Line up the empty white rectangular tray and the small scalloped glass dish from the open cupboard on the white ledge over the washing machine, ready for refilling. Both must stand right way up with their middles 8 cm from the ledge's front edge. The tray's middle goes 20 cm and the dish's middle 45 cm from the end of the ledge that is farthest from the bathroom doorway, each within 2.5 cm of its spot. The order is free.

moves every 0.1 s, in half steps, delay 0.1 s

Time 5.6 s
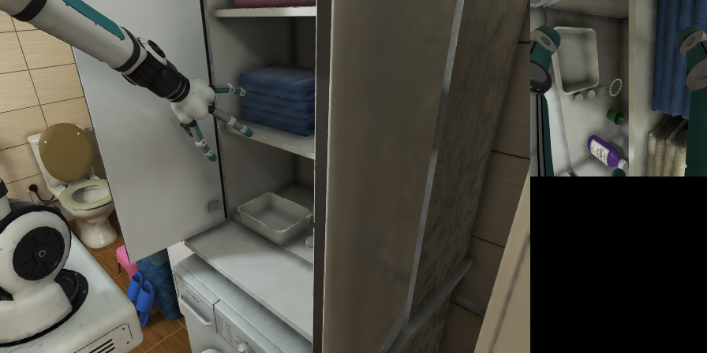C527 R470572461544566560590465473158t500410647i586472647m553573647r447573647l414472647e410485338

R499544498e500540500
R499542498e500540500
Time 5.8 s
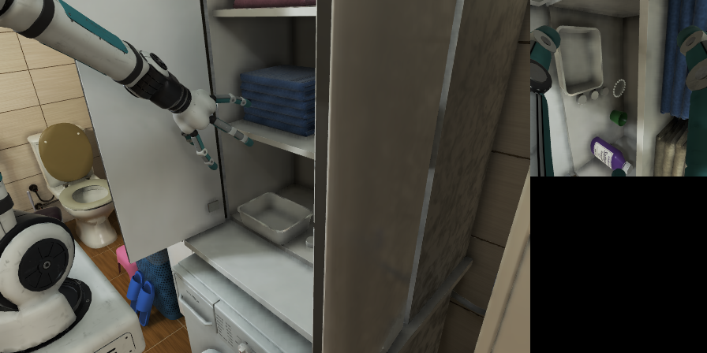C527 R470577461544566560590465473158t500410647i586472647m553573647r447573647l414472647e411489338

R501540497e499540498
R502540499e500540500
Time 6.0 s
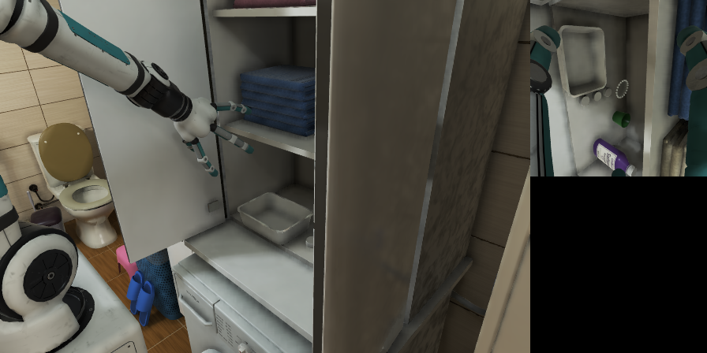C527 R470582461544567560590465473158t500410647i586472647m553573647r447573647l414472647e411494338

R502540499e500540500
R500544500e500540500
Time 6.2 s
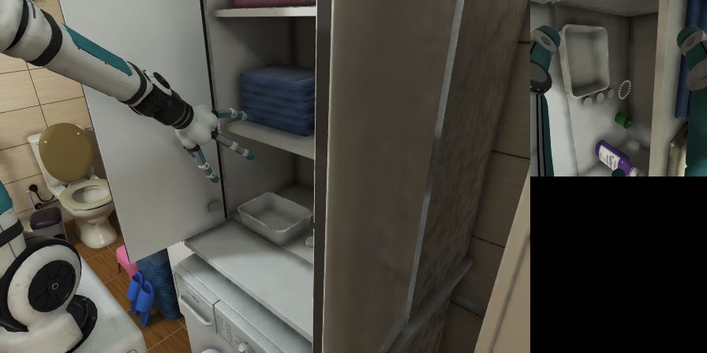C527 R470586461544566560590465473158t500410647i586472647m553573647r447573647l414472647e411498338

R499542498e499542498
R501544497e499542498
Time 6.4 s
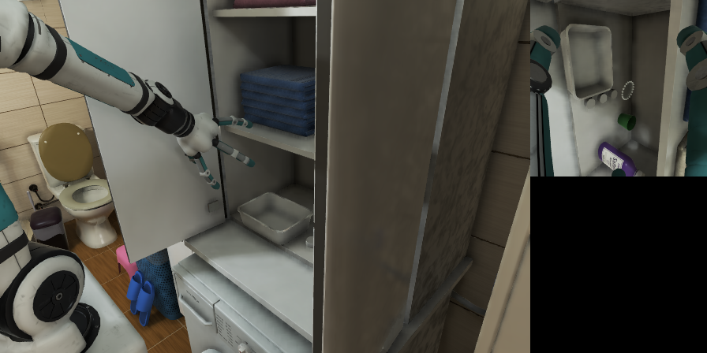C527 R470591461544567560590465473158t500410647i586472647m553573647r447573647l414472647e411503338

R501542497e499542498
R500544500e500542500
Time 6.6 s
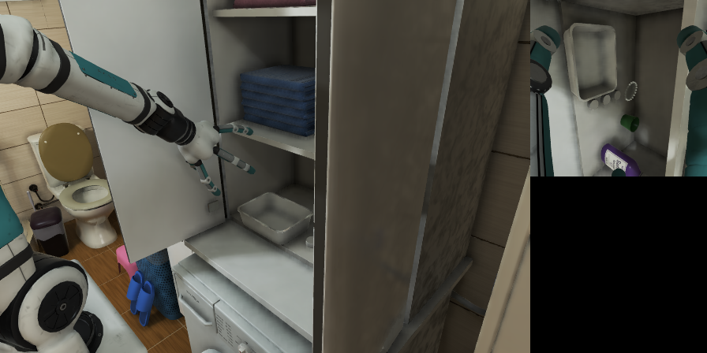C527 R470595461544566560590465473158t500410647i586472647m553573647r447573647l414472647e411507338

R500542500e500542500
R502544499e500542500
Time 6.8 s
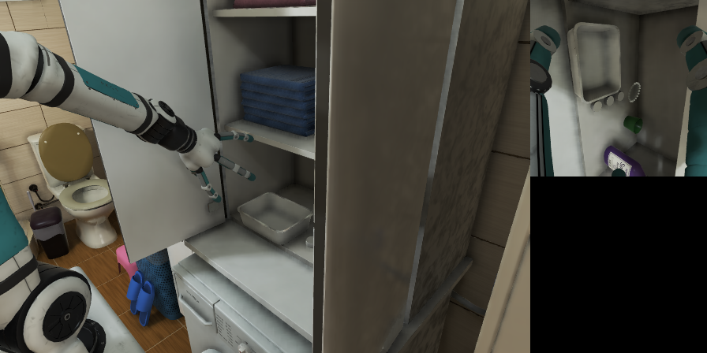C527 R470600461544567560590465473158t500410647i586472647m553573647r447573647l414472647e411512338

R501542497e499542498
R499544498e500542500
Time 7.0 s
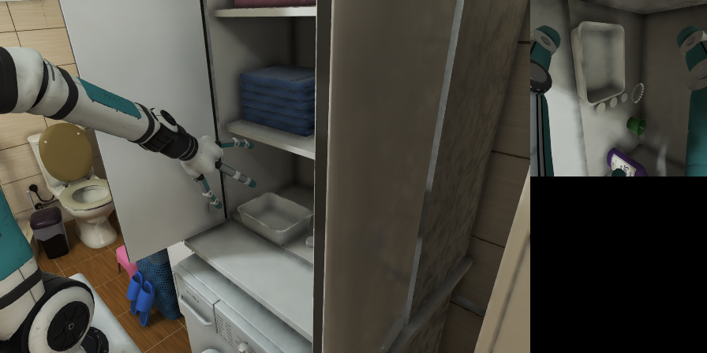C527 R470604461544566560590465473158t500410647i586472647m553573647r447573647l414472647e411517338

R499542498e500540500
R502540499e500540500
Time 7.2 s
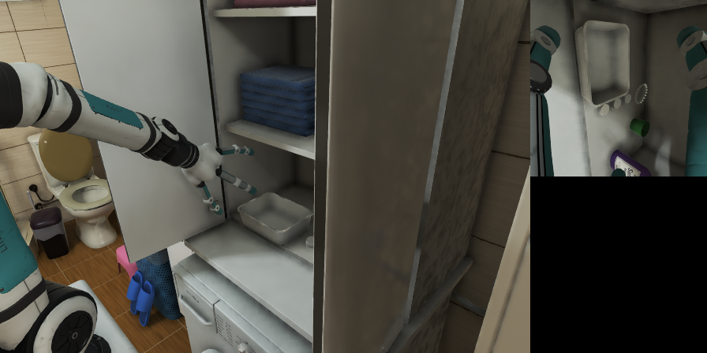C527 R470609461544567560590465473158t500410647i586472647m553573647r447573647l414472647e411521338

R502542499e500540500
R499544498e500540500
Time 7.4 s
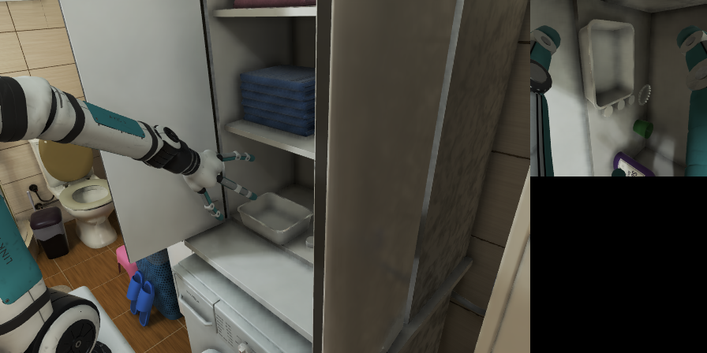C527 R471613461544566560590465473158t500410647i586472647m553573647r447573647l414472647e411526338

R499542498e499540498
R502542499e500540500
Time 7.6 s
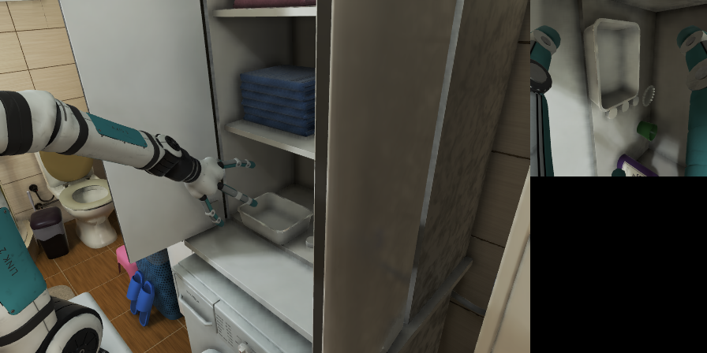C527 R470618461544567560590465473158t500410647i586472647m553573647r447573647l414472647e411530338

R502544499e500540500
R499542498e499540498
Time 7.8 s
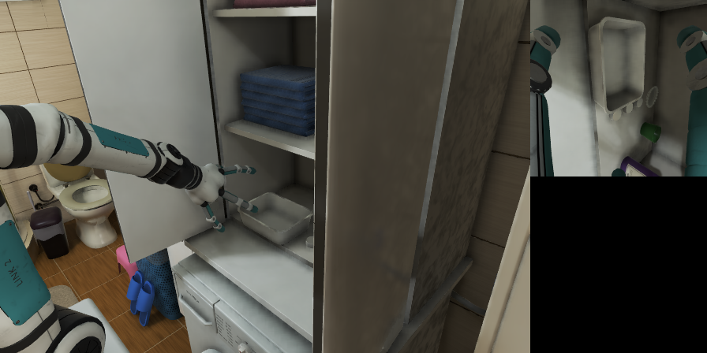C527 R471622461544566560590465473158t500410647i586472647m553573647r447573647l414472647e411535338

R499540498e499540498
R500540500e500540500
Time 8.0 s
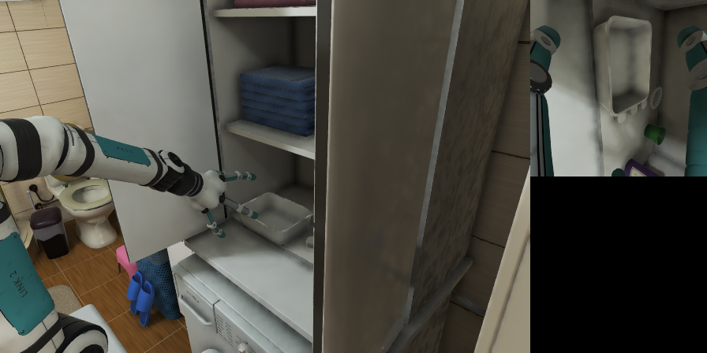C527 R470627461544566560590465473158t500410647i586472647m553573647r447573647l414472647e411539338

R502542499e500540500
R502542499e499540498
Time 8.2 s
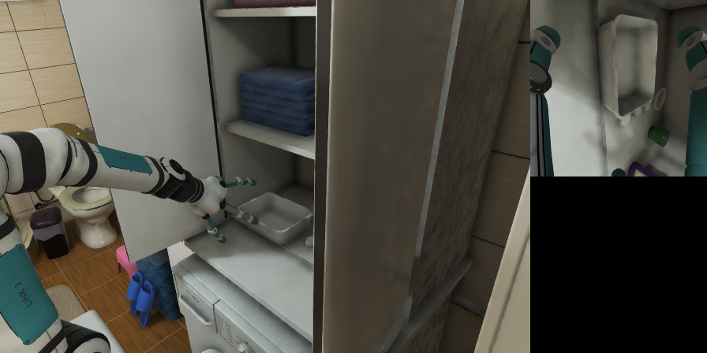C527 R470631461544566560590465473158t500410647i586472647m553573647r447573647l414472647e411544338

R499542498e499542498
R499538498e498542496
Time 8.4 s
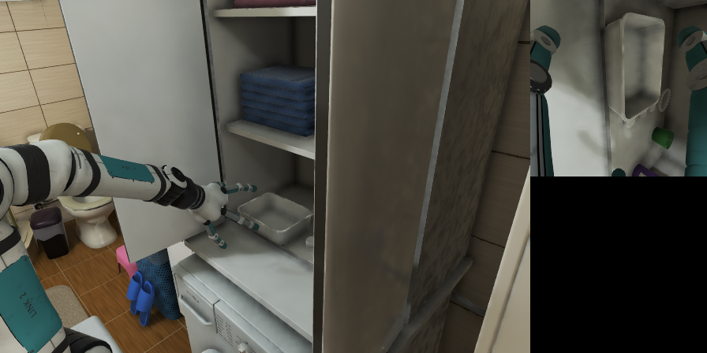C527 R470636461544566560590465473158t500410647i586472647m553573647r447573647l414472647e411548338

R502532499e498542494
R502526499e498534496
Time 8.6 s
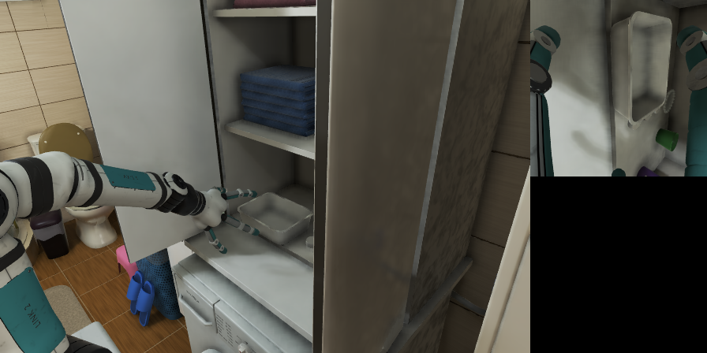C527 R470639461544567560590465473158t500410647i586472647m553573647r447573647l414472647e410553338

R499520498e499520498
R500510500e500508500
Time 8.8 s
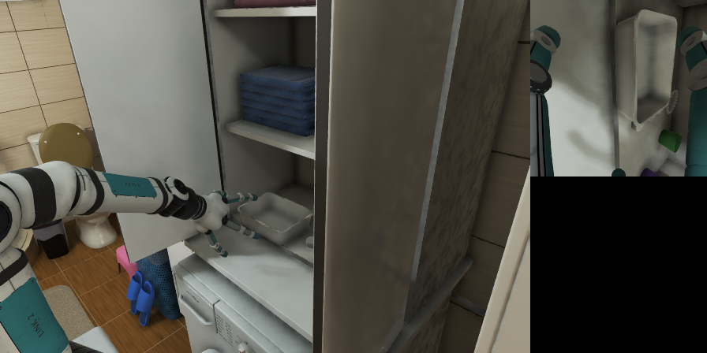C527 R470642461544567560590465473158t500410647i586472647m553573647r447573647l414472647e410557337

hold
hold
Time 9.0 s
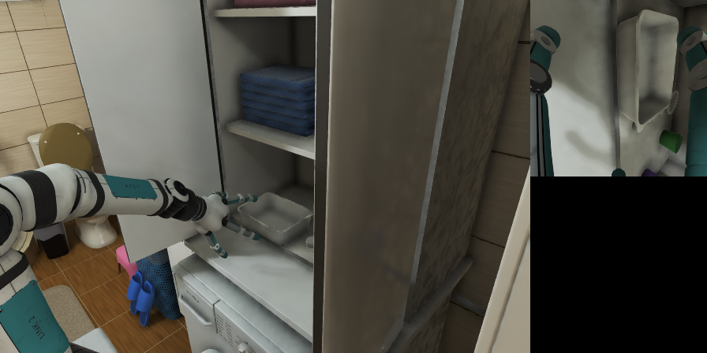C527 R470643461544566560590465473158t500410647i586472647m553573647r447573647l414472647e410558337

hold
Rt500502499i497501500m498497500r502497500l503501500
Rt500520506i480507506m487483506r513483506l520507506
Rt500524506i480507505m487483505r513483505l520507505
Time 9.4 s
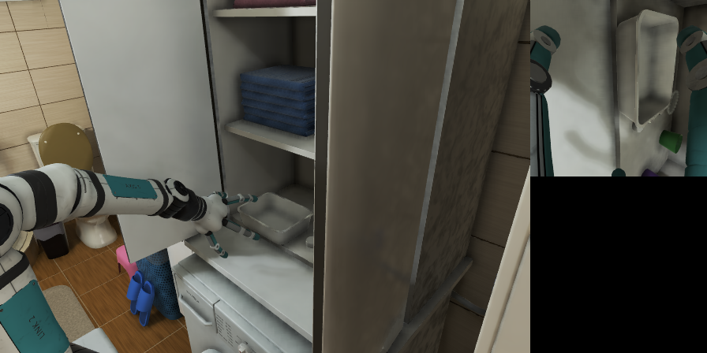C527 R470643461544566560590465473158t500411647i585472647m552572647r448572647l415472647e410558338

Rt500523505i480507504m487483504r513483504l520507504
Rt500513501i479507502m487482502r510486501l521507502
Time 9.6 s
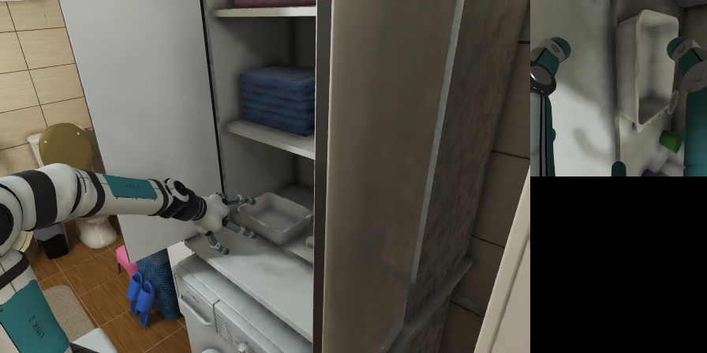C527 R470643461544567560590465473134t500425651i572477651m544561651r456561651l428477651e410558338

Rt500509500i479506501m488482501r508489501l521506501
Rt500508499i480506500m488483500r506490500l521506500
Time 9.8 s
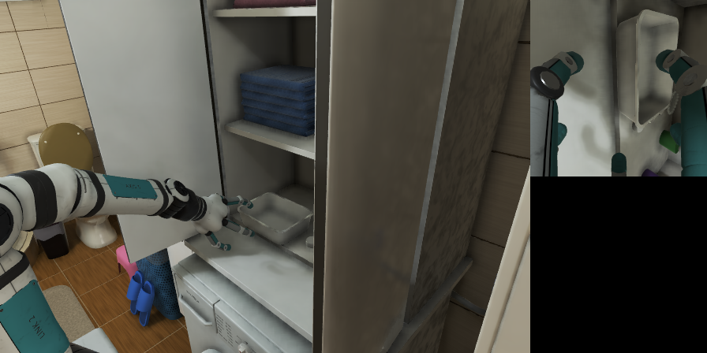C527 R470643461544567560590465473112t500436652i561480652m537552652r462553652l439480652e410558338

Rt500509498i486504498m492488498r505492499l520506498
Rt500511497i490503498m494492498l520507497
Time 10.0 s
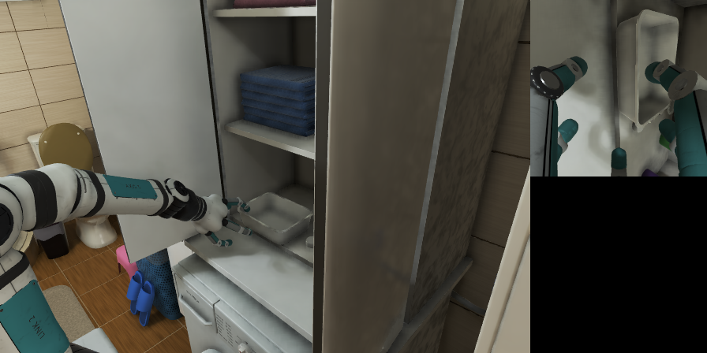C527 R470643461544567560590465473096t500441652i549484653m530541653r466547652l452484653e410558338

Rt500512495i493502497m496494497r503496498l519507495
Rt500509496i494502497m496495497r503496498l519506494
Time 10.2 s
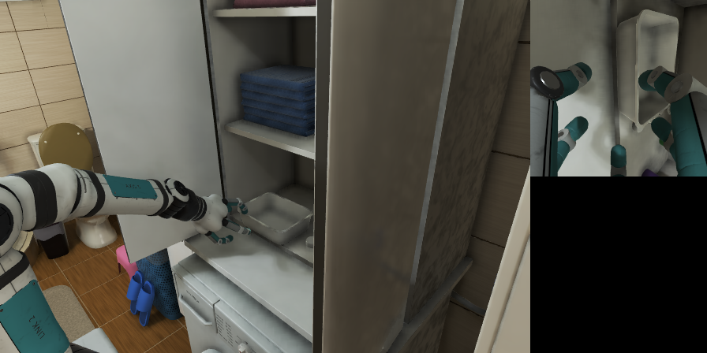C527 R470643461544567560590465473083t500448651i541486651m526535651r469542651l463488651e410558338

Ri494502497m496495497r503496498l518506493
Rt500502499i496502497m497496497r503496497l518506491
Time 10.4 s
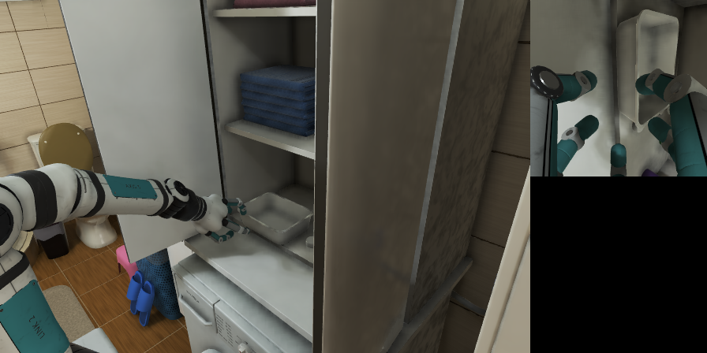C527 R470643461544567560590465473073t500455647i537488649m523532649r471540650l474492648e410558338

R507506506503506501500r503496497l517505490
R513508516504510505500l516505489
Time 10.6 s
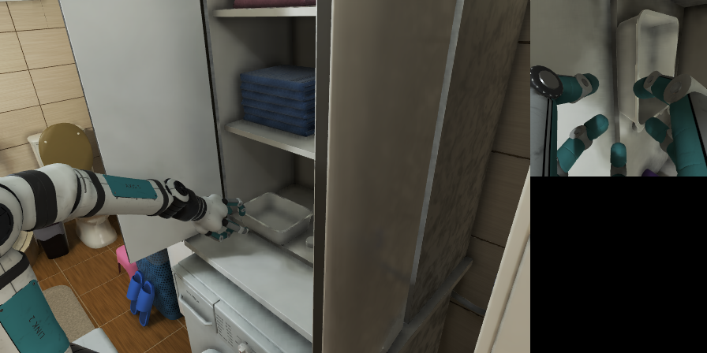C527 R470643461544567560590465473068t500457647i534489648m521529648r473537649l485495644e410558338

R518510523505514507500l515505488
R521512524505518507500l514505487
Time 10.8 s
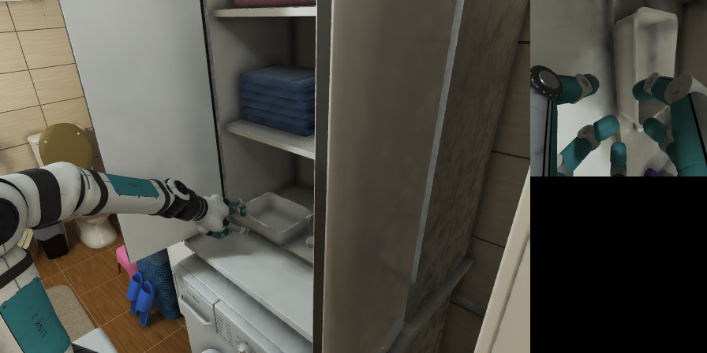C527 R472643463545566560589467469064t500457646i533490646m520528647r474535647l495498637e411558340

R524512525505518507500l513504486
R524512527505518507500l512504485
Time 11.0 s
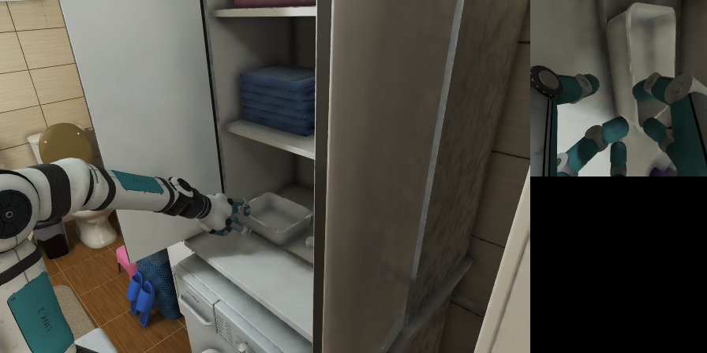C527 R474644466548566558588470463064t500457646i533490646m520528646r475534647l504501630e413557344

R522510525505518507500l511503485
R520510522502516506500l510503484
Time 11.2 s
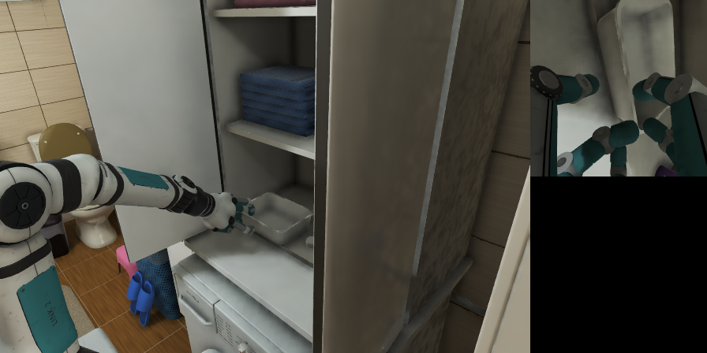C527 R477646469550567556586473456064t500457646i533490646m520528646r475534647l511504621e415557349

R517508519502514506500l507502486
R513508514502510506500l504501489
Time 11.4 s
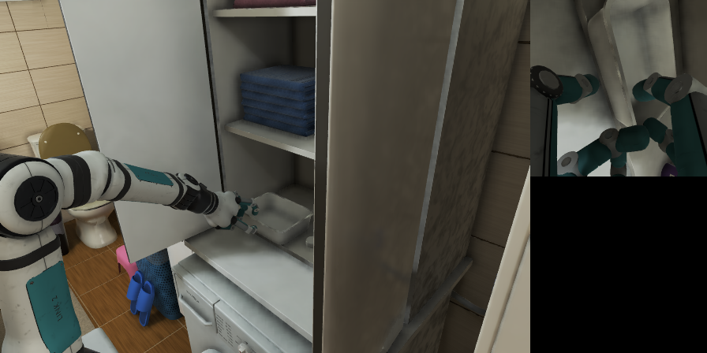C527 R479647472551567553583475451064t500457646i533490646m520528646r475534647l517505612e416558353

R508504508501506502500l501501491
Rl500500492
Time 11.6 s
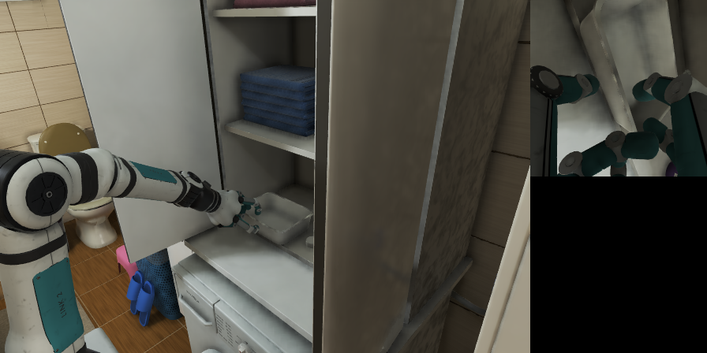C527 R481647473552568551582477447064t500457646i533490646m520528646r475534647l521506604e417558356

Rl500500493
Rl499500494
